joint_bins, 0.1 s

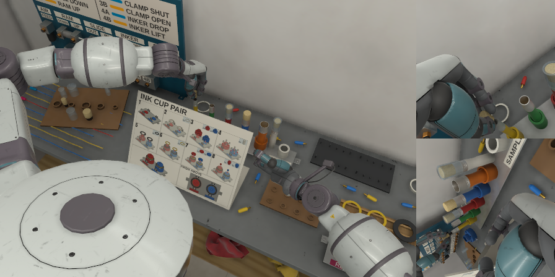R joints 90 58 -87 118 -56 16 -84, 630 4 190, -2 97 26, 45 24 -86, 11, tips 24 36 133, 26 80 136, 9 55 93. L joints 120 64 -100 111 59 -61 56, 754 311 179, 2 2 -100, -100 0 -2, 4, tips 22 -45 153, 34 -69 154, 8 -69 155. Torso joints 467. Base. Camera 40 -209 1059, 51 33 -80, 55 -84 1

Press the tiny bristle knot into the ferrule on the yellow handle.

128 128 128 128 128 128 128 24 128 128 128 128 128 128 128 128 128 128 128 128 128 128 128 128 0 128 128 128 128 128 128 128 128 128 128 128 128 128
